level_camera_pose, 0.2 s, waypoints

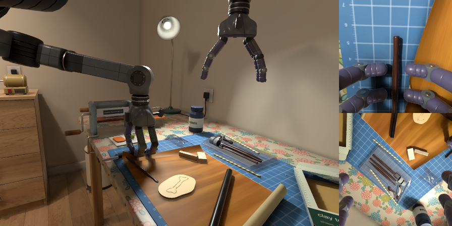R 201 10 621, 0 100 0, -97 0 23, 151, tips 22 -87 176, 22 87 176, -22 87 176, -22 -87 176. L -93 292 627, 0 100 0, 53 0 -85, 25, tips 22 22 156, 22 -22 156, -22 -22 156, -22 23 156. Camera 1047, 1 22 98, 100 -4 0
R550502405500600500403500523151t500500500i500500500m500500500r500500500 L477573407500600500553500415025t500500500i500500500m500500500r500500500

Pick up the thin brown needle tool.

L477575407500600500552500415025r500502501
